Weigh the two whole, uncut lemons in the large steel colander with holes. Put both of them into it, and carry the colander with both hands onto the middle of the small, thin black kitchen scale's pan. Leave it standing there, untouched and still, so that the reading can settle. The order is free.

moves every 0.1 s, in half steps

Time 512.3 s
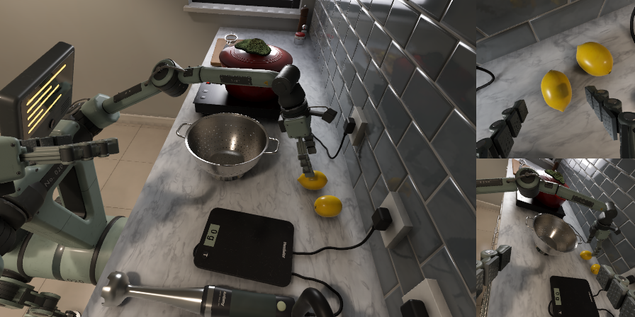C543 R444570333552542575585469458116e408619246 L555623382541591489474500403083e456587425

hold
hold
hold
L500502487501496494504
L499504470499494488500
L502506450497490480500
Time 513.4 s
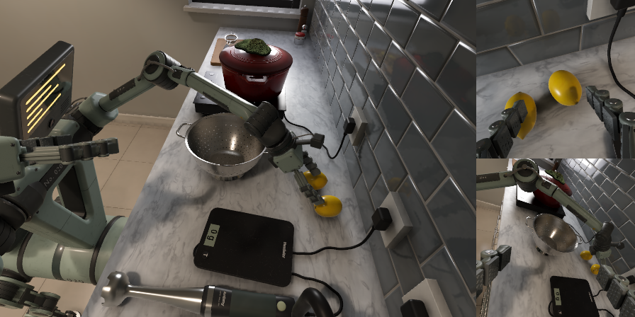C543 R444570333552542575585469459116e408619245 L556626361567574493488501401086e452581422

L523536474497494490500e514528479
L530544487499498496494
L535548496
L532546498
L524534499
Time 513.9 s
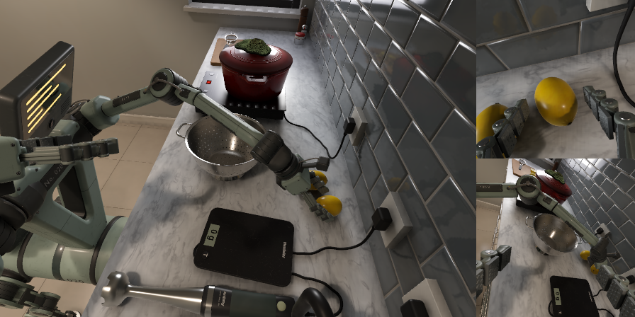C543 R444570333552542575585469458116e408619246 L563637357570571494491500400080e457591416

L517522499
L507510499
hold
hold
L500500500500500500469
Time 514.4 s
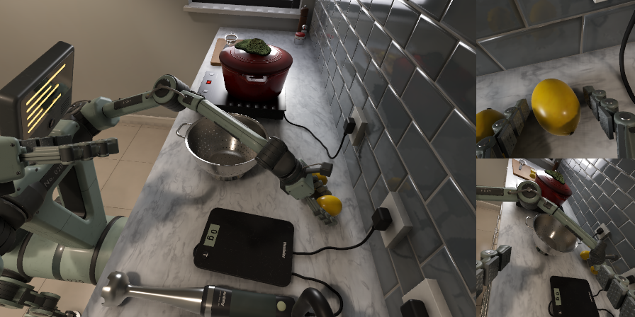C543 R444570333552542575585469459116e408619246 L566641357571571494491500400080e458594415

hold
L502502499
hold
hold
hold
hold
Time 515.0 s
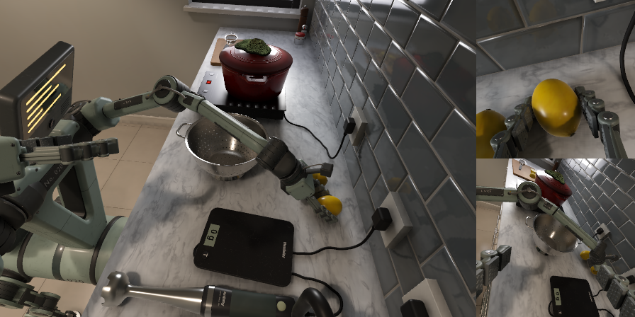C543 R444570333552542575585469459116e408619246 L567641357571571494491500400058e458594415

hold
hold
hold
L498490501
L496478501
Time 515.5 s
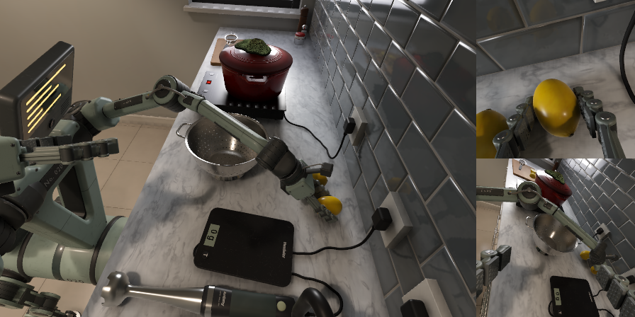C543 R444570333552542575585469459116e408619246 L566641357570571494491500400055e458594415

L491462502
L487450503
L476440508
L464438515500502503500
L448438525
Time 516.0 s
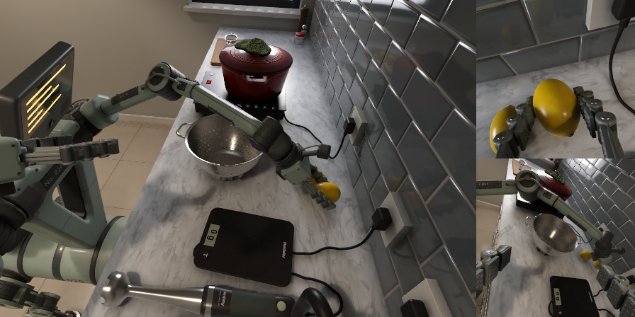C543 R444570333552542575585469459116e408619246 L561627359570571493490500400055e454585419

L436446532501504504500
L427450536501504504500
L419454540502504506500e455442566
L416454542501504507500
L416454542501504507500
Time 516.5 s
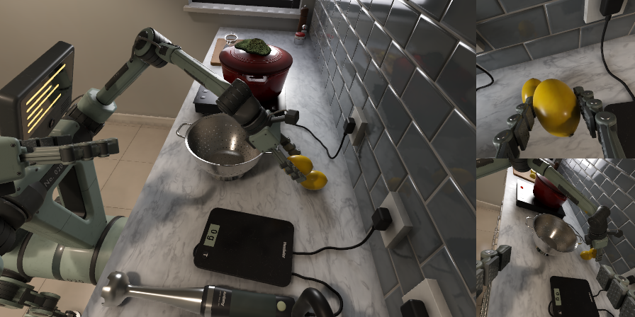C543 R444570333551542575586469459116e408619245 L540613369568573491486500401055e443569438

L418456541
L419456543502502506500
L418462544502504506500
L419472545502506509500e451484564
L420488550502506509500e452492565
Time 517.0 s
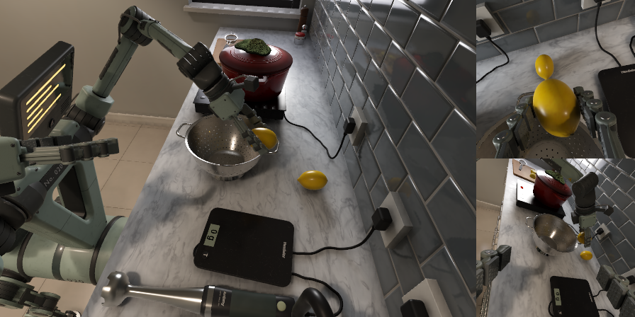C543 R444570333551542575586469459116e408619245 L520603379565576489483500401055e429562456

L424504552503508510500e457502569
L434524549501508512500e473518569
L446542545501508512500e494536568
L463556534502506509500e505538555
L480564523502504506500e505530536
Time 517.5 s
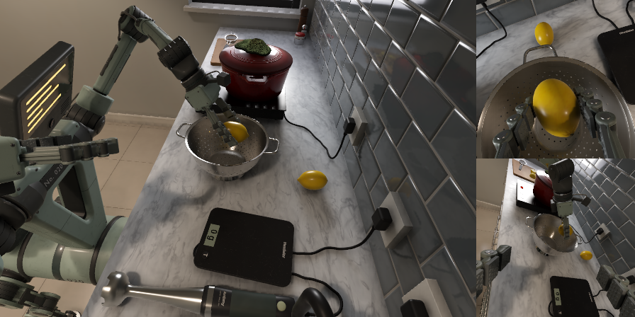C543 R444570333552542575585469459116e408619245 L501610393557581486475500403055e423568475

L496570508e509522518
L507574502e515518506
L512570499e517514502
L510560497498500501500e517514499
L509548498e514510499
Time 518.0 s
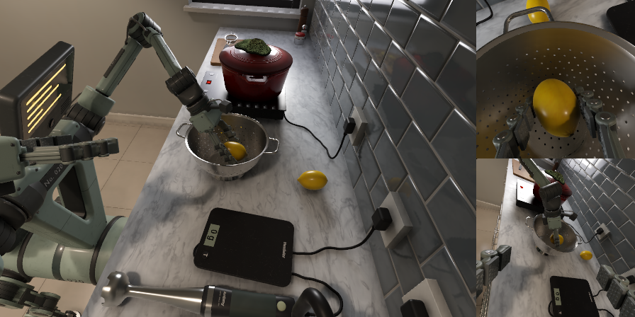C543 R444570333552542575585469459116e408619246 L502629394555582485475500403055e427573477

L506536498500500500514
L504520499
L502510499
L500504500
hold
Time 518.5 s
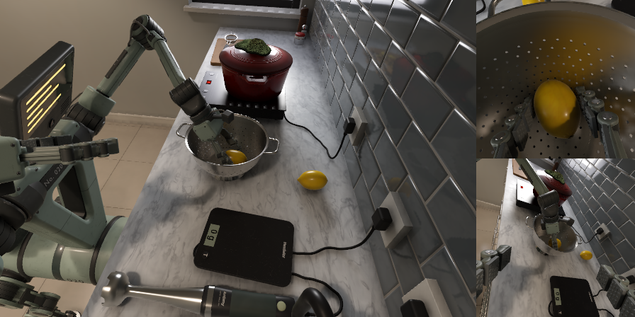C543 R444570333552542575585469458116e408619245 L503635394556582486475500403062e429574476

hold
hold
hold
hold
hold
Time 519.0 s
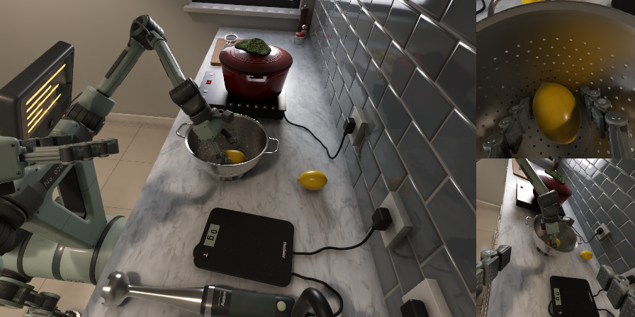C543 R444570333552542575585469458116e408619245 L503635394555582486475500403069e429574476

hold
hold
hold
hold
hold
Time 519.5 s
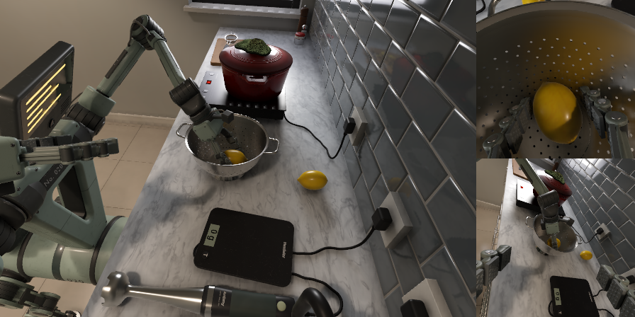C543 R444570333552542575585469458116e408619245 L503635394555582486475500403069e429574476

hold
hold
hold
hold
hold
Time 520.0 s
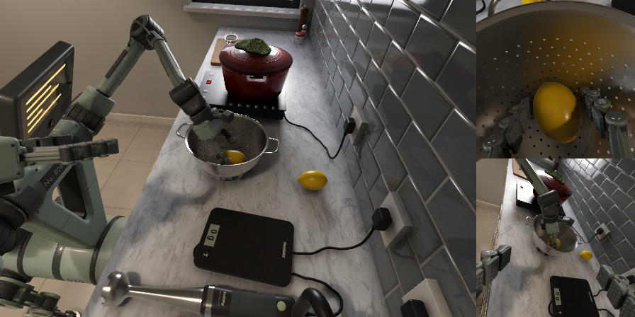C543 R444570333552542575585469458116e408619245 L503635394555582486475500403069e429574476

hold
hold
hold
hold
L497486500
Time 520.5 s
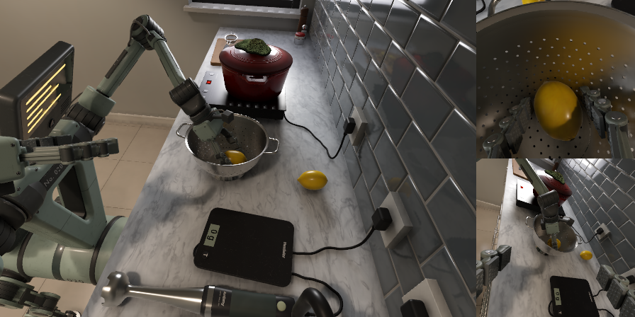C543 R444570333552542575585469458116e408619245 L503635394555582486475500403069e429574476

L494470502
L491450502
L490436503
L492422503
L497418502e483480491
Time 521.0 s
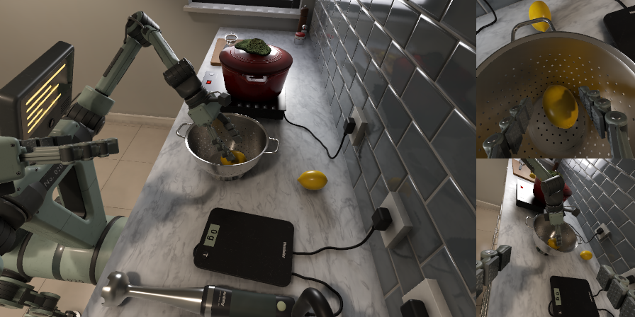C543 R444570333552542575585469459116e408619245 L501620394555582485475500403069e425571477

L515428496501500502500e494480479
L535444490501500502504e511486469
L560466486500500503500e531494458
L579480484501500504507e544500448
L591496480e550506441
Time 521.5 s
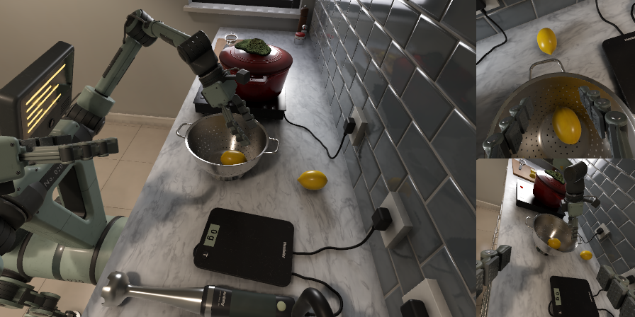C543 R444570333552542575585469458116e408619246 L513606392553584486474500403069e430568467

L592510479501500502509
L591524480501500502500
L591534480501500502500
L589544481501500502503
L582550482501500502504
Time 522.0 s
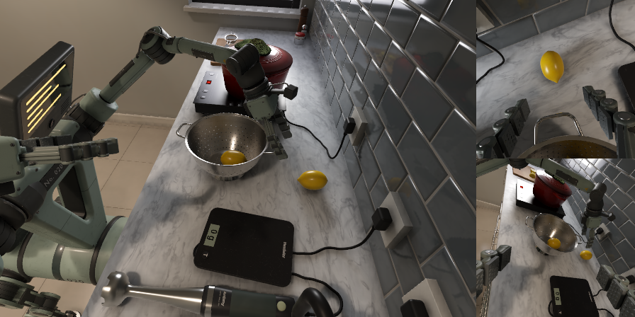C543 R444570333552542575585469458116e408619246 L538613386549586487474500403081e446576450

L572548485500500500500
L563540487500500500500
L545530490
L531520494
L516510498
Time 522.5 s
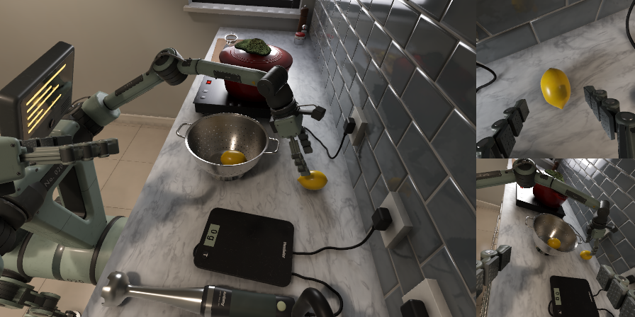C543 R444570333552542575585469458116e408619246 L553623383548587487474500403082e454585438

hold
hold
L500498500500500500500
hold
hold
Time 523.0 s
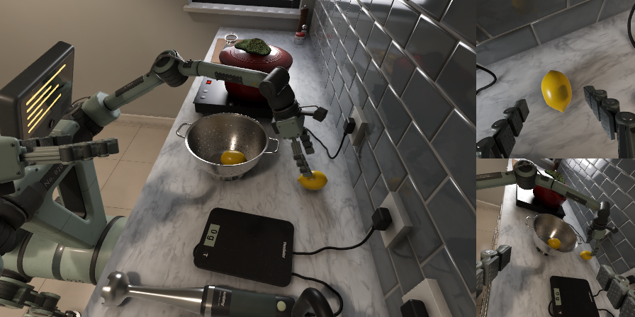C543 R444570333552542575585469458116e408619246 L554623382548587487474500403082e455586437

L504512499
L510524497501500502497
L518540496501500504500
L521550494502500506500
L524556494501500504494
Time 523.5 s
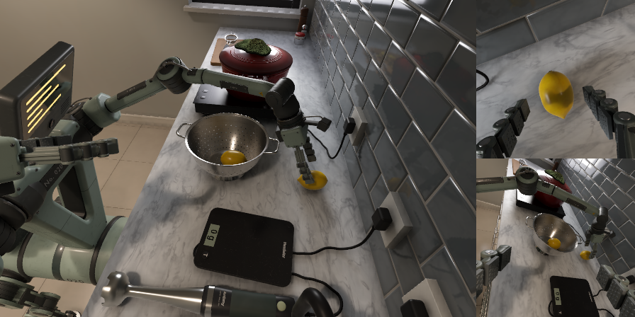C543 R444570333552542575585469458116e408619246 L557631382545588488474500403079e458591433

L521554494501500504496
L518542496
L512526496501500502474
L504512499
L502504499
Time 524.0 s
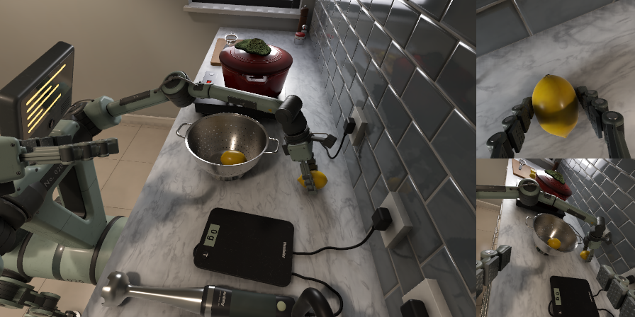C543 R444570333552542575585469458116e408619246 L561641381543590488474500404058e461597428

hold
hold
hold
hold
L500490500
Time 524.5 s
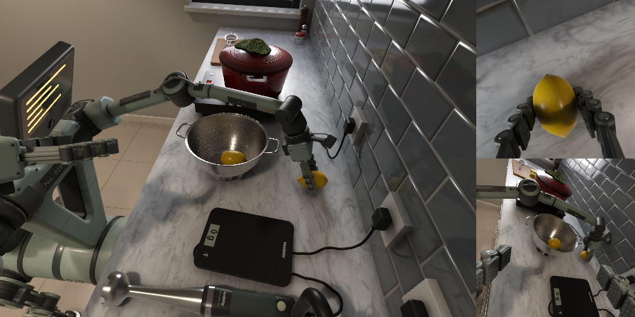C543 R444570333552542575585469459116e408619246 L561641381543590488474500403053e461597428

L497478500
L496460501
L492446503
L485434507500502500500
L476426508
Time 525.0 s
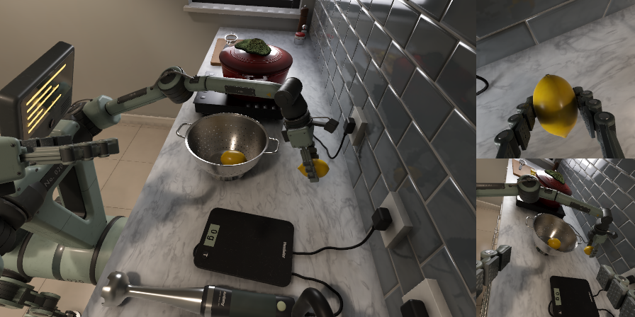C543 R444570333552542575585469459116e408619246 L559627382543589488473500404053e459593427

L465420514500504500500
L458420518500508500500e473450534
L450422524500510500500e469448545
L441428525500510500500e467452556
L434444529498512501500e464458571
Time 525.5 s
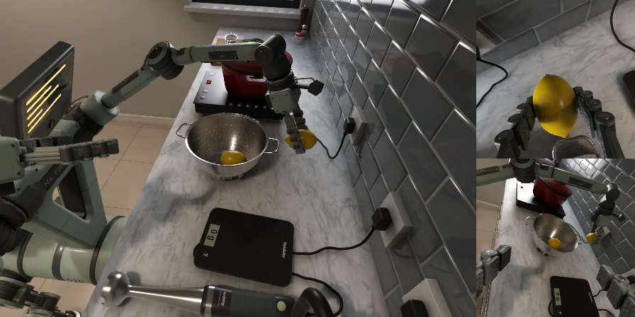C543 R444570333551542575586469459116e408619246 L545607387543589485465500406053e451580437

L429458532498512501500
L420478537498514501500
L413494538500516500500
L409506540500516500500
L408510541500516503500
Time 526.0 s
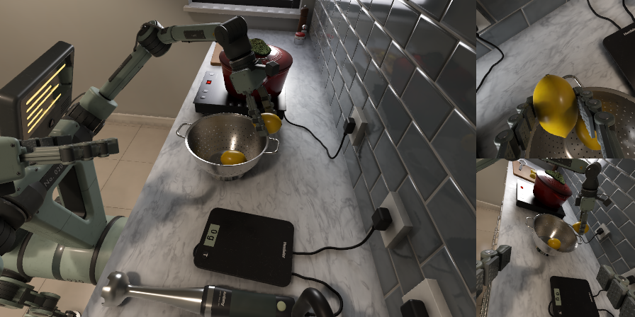C543 R444570333551542575586469459116e408619245 L522603398542588478453501412053e438574464

L407512540500516503500
L407514540500516503500e449516581
L411516539500516503500e448520573
L419520535500516503500e455526566
L435532528501512502500
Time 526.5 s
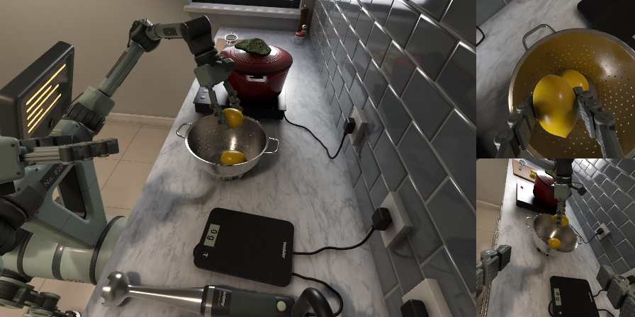C543 R444570333552542575586469459116e408619246 L498608408538588472440500420053e424580486

L454544518501510502500
L476558508
L493566501
L502566496500502500500
L506560495
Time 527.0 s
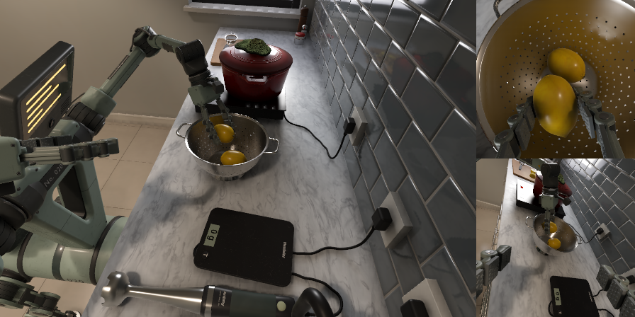C543 R444570333552542575585469458116e408619245 L494624409537588471437500422053e422588494

L505548496e504512505
L503536498498500501514e501504502
L503520498e501504502
L502512499500500500500
hold
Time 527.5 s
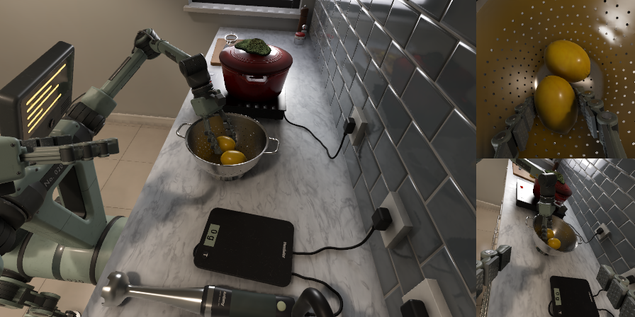C543 R444570333552542575585469458116e408619245 L495632408536588470437500422062e423590495

hold
hold
hold
hold
hold
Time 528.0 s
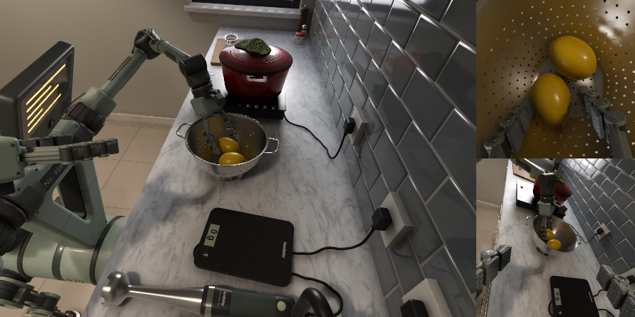C543 R444570333552542575585469458116e408619246 L495632408537588470437500422067e423590495

hold
hold
hold
hold
hold
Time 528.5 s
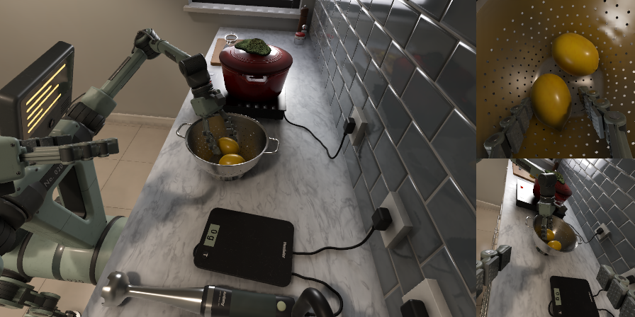C543 R444570333552542575585469458116e408619246 L495632408537588470437500422067e423590495

hold
hold
R501504504501506504500 L498492501
R502510509502512509492 L497480502
R504516515504520512500 L495466504
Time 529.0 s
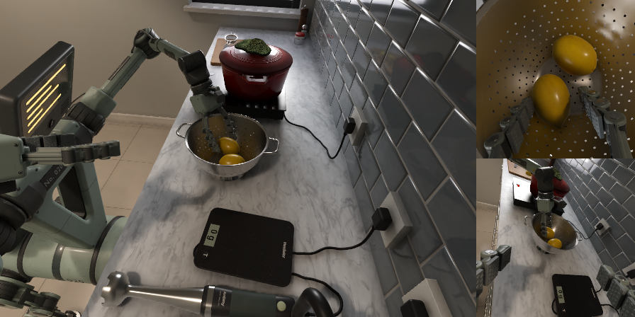C543 R444572334554544572584473453116e408618246 L494628409536588470437500422067e423589495

R505522519505526516484 L495456504
R506526524506534524500 L494444505
R506530528505538526482 L494436505
R506532528506540528500 L496438508499498498500
R509534528508542527490 L497444510497496500497e486482495
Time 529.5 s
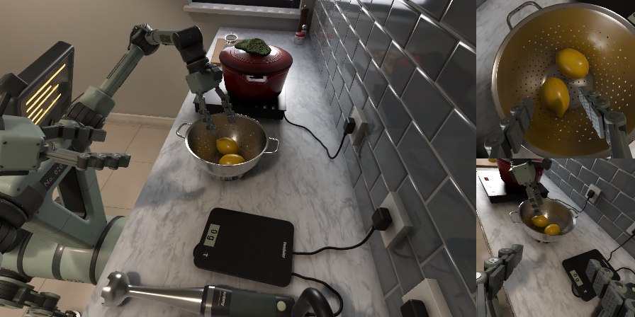C543 R446580341565554554566495425091e410609248 L493613411537588470438500422067e421586493

R511532530508542527500 L501456514494492499500
R513532533506542528489 L506470518492490496493
R525534536508542529500 L512482521488486494500
R538534539509540528489 L514492525487484493489
R549532543508540527500 L515496526487482493500
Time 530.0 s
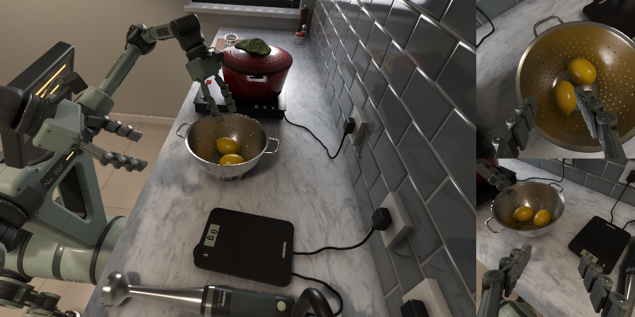C543 R453589351566569531530514406068e419595260 L495606416545583467448494415056e417586496

R558532546506542528489e538454562 L515496526485482494496
R566534550506542528500e535456564 L515496526485482494500
R571534549508542527489e525454564 L515496526485482494496
R572532548508542527500e527462568 L517496525485482494500
R570530547508540527492e538478575 L515496526485484494497
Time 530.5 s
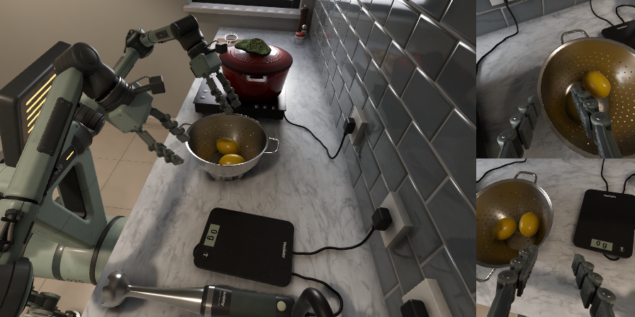C543 R470597363555582513490522403052e429583279 L499605423554576464461485409048e413592502

R563528545507534522500 L514496522488486494500
R552524538506530518497 L512498519491486495500
R538518526505522514500 L507498512492490496500
R525512519503514508500e505492526 L505498509496494498500
R513506510502506503500e497490510
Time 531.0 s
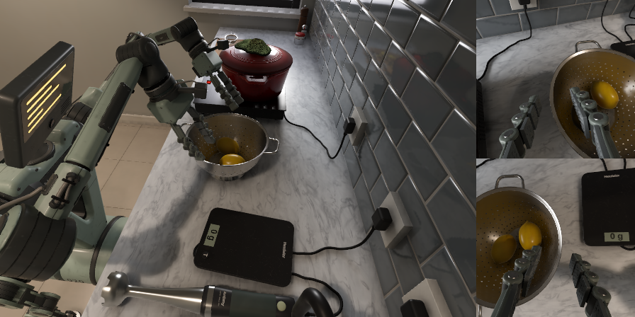C543 R483603372542590503461521410044e436581294 L502605427561570464471478407045e410596505

hold
R500498500502500499500
hold
R500502500500500500497 L501502502500500500497
R502510499 L502508499
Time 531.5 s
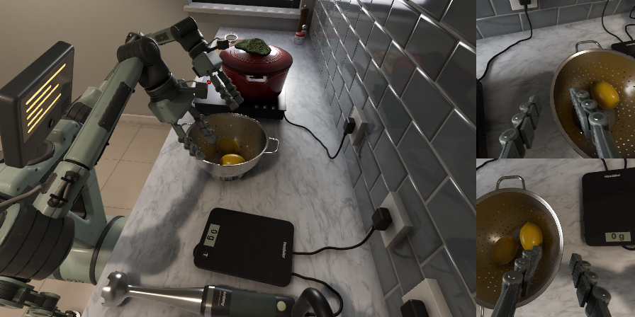C543 R483603372543590504461522411044e435580294 L502605427561570464471478407045e410596505

R503520500 L505518496
R506532501500500500495 L508528494500500500493
R507540499500500500493 L511538494498500501492
R507544499 L511542494
R507544499 L509540493
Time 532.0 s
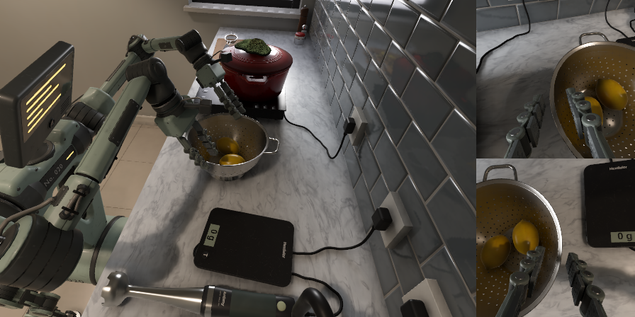C543 R485614372543590504461522411034e437584292 L504614426561570464471477407034e411599506

R506534501 L508532494
R503522500500500500466 L505522496500500500466
R501512502 L502510499
L500504500
Le494494499
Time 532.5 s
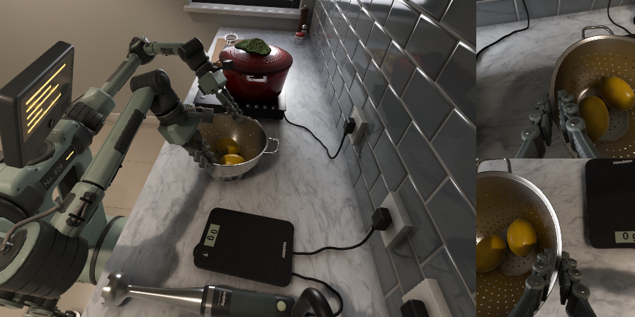C543 R486618372543590504461522411009e438587291 L505618425561570463471477407008e412600506

R500500500
L499500498502500499500
hold
hold
R502492499 L500492497
